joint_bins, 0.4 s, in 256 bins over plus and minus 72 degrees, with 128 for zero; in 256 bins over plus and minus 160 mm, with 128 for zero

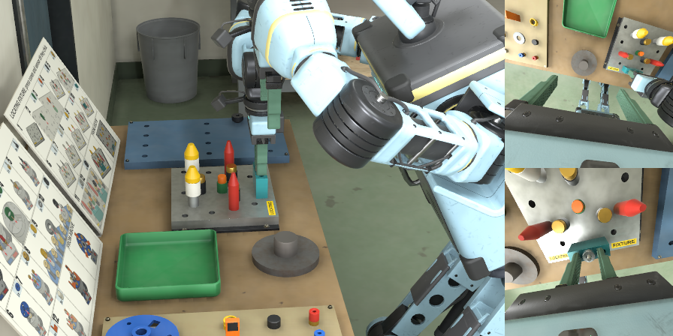R joints 123 22 -90 114 -83 90 -88, 397 -41 64, 0 0 -100, 0 -100 0, 31. L joints 143 38 -78 106 -59 110 -104, 401 163 281, 0 0 -100, 0 -100 0, 110. Torso joints 417. Base. Camera 541 1476 855, -7 -88 -46, -100 9 0

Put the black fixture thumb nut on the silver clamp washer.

129 128 129 128 129 129 128 80 128 128 128 128 128 128 128 255 128 128 128 128
